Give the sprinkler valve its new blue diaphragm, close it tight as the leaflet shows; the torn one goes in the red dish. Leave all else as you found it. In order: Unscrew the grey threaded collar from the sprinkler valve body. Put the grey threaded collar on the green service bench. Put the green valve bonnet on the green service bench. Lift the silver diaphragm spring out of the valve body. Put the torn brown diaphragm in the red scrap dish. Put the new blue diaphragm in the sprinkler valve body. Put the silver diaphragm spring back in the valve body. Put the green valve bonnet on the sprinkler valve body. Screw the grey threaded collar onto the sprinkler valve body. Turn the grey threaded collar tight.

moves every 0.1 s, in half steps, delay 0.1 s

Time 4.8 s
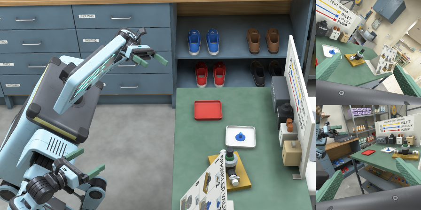C541 R428824561572507569570495428110e345882513 L484806670567507426434458437110e448853770

hold
R500496500 L500496500
R498488501e512498497 L498488501e498488501
R497476499e520490497 L497476499e496476500
R499466498e517478497 L497464499e494464501
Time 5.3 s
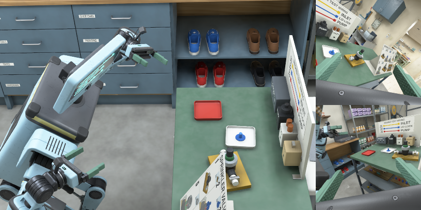C541 R427821561572506570570495429110e347881513 L484803670567507426434458437110e448850769

R500458500e517468494 L500456500e495458499
R500448500e520460490 L500448500e498454497
R500444500499500498500e520456490 L500444500499500498500e500450496
R500450500e513460494 L500450500e494454499
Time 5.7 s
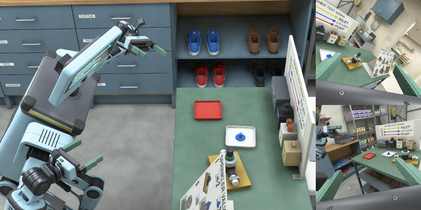C541 R427810561571506570570495429110e352873511 L484792670567506426434458437110e447840769

R500454500e510460496 L498454501e496456500
R498456501e508462498 L498456501e494456499
R498456501e508462498 L500456500e494456499
R500456500e508462498 L500456500e494454499
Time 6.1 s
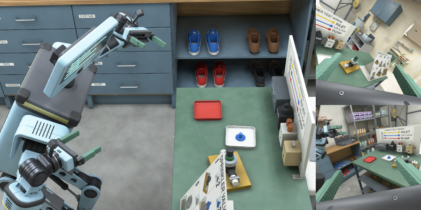C541 R427800562571506570570494429110e354864510 L483782670567506426434458437110e446830769

R499456498e506462499 L500456500e493454500
R499454498e508460498 L498454501e493452500
R500456500502502499500e507462500 L498454501502500499500e493454500
R500458500e506464501 L500458500e491458501
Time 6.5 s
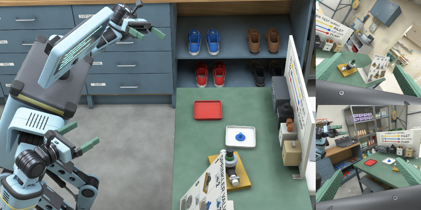C541 R427790561572506569570495428110e355855510 L483772670567506426434459437110e445820769

R500460500500500500500e505462501 L500460500e489458502
R500458500e507460500 L500458500e488456503
R500460500e506462501 L500460500e485456502
R500462500e505464504 L500464500e483458503
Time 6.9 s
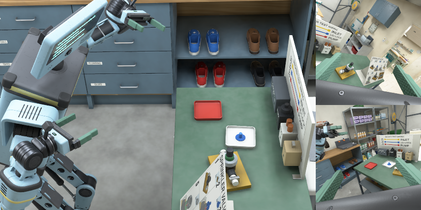C541 R427781562572506570570494429110e357846510 L483763670567506426434459437110e442810769

R502470499e502470508 L502472499e480462505
R503480498e502480511 L504482500499500503500e480470505
R504494500499500503500e505492509 L507498500e488486503
R504502500e507498503 L504504500
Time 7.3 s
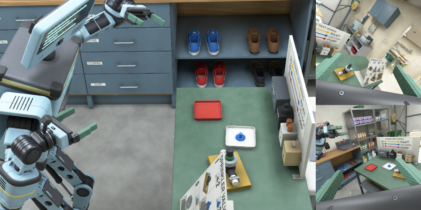C541 R428776561571506570570495429110e358842512 L484759670567506426434458437110e438804770

hold
L498496501
hold
hold
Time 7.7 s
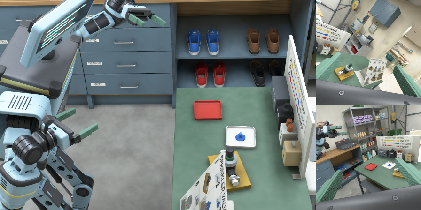C541 R428777561571507570570495429110e358842512 L484759670567507426434458437110e438805770

E509502
E531508
E563516
E596524
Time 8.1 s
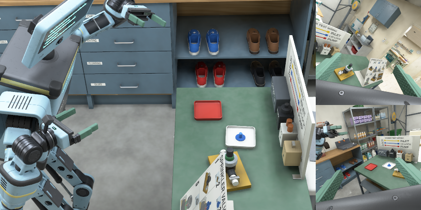C541 R428777561571507570570495429110e358842512 L484759670567507426434458437110e438804770

E623531
E640535
E644537
E636535
